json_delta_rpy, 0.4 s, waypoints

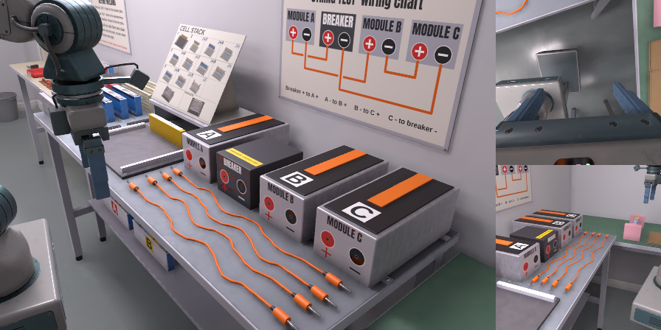R 268 -228 1161, 0 0 -100, 0 -100 0, 110. Camera 210 -850 1451, 42 80 -43, 88 -47 0

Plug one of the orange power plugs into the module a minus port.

{"arm": {"position": {"x": 0.0, "y": 0.0, "z": -59.6}}}
